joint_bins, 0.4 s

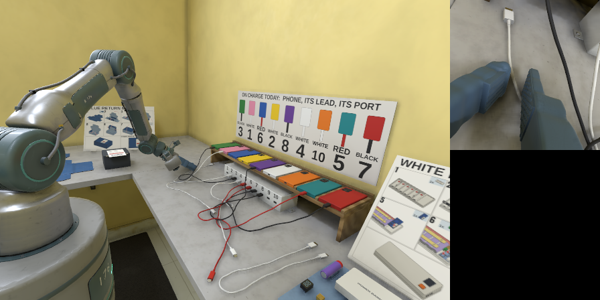R joints -71 55 97 -96 49 -44, 425 564 19, 83 11 -55, 23 -96 15, 18. Torso joints 143. Base. Camera 351 -493 426, 21 94 -28, 98 -21 4

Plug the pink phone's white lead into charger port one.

110 154 62 206 169 87 50 128 128 128 128
